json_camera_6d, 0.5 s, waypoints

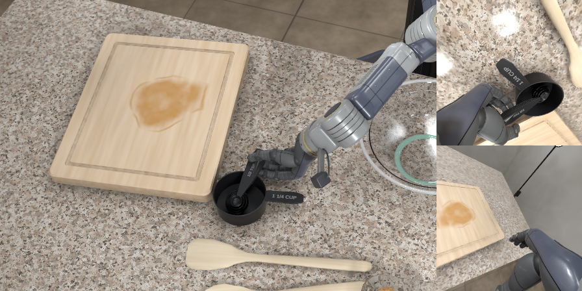R -70 -458 1620, 11 59 80, -93 35 -13, 96, tips 15 -12 123, 21 106 124, 4 106 125, -13 107 122, -28 104 102. L 81 37 1473, -90 2 43, -37 -52 -77, 28, tips 16 -25 124, 21 -70 127, 4 -67 125, -13 -92 122, -28 -94 107. Camera 1264, -11 -60 -80
{"right": {"position": [-0.070, -0.458, 1.620], "rotation": [0.357, 0.725, -0.589, -0.928, 0.349, -0.133], "gripper": 0.096, "thumb": [0.015, -0.012, 0.123], "index": [0.021, 0.106, 0.124], "middle": [0.004, 0.106, 0.125], "ring": [-0.013, 0.107, 0.122], "little": [-0.028, 0.104, 0.102]}, "left": {"position": [0.081, 0.037, 1.473], "rotation": [-0.213, 0.852, -0.478, -0.374, -0.523, -0.765], "gripper": 0.028, "thumb": [0.016, -0.025, 0.124], "index": [0.021, -0.070, 0.127], "middle": [0.004, -0.067, 0.125], "ring": [-0.013, -0.092, 0.122], "little": [-0.028, -0.094, 0.107]}}

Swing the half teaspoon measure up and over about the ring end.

{"right": {"position": [-0.070, -0.458, 1.620], "rotation": [0.357, 0.724, -0.590, -0.928, 0.348, -0.134], "gripper": 0.096, "thumb": [0.015, -0.012, 0.123], "index": [0.021, 0.106, 0.124], "middle": [0.004, 0.106, 0.125], "ring": [-0.013, 0.107, 0.122], "little": [-0.028, 0.104, 0.102]}, "left": {"position": [0.085, 0.039, 1.471], "rotation": [-0.213, 0.852, -0.478, -0.374, -0.523, -0.766], "gripper": 0.034, "thumb": [0.015, -0.023, 0.124], "index": [0.021, -0.073, 0.126], "middle": [0.004, -0.071, 0.126], "ring": [-0.013, -0.092, 0.122], "little": [-0.028, -0.094, 0.107]}}
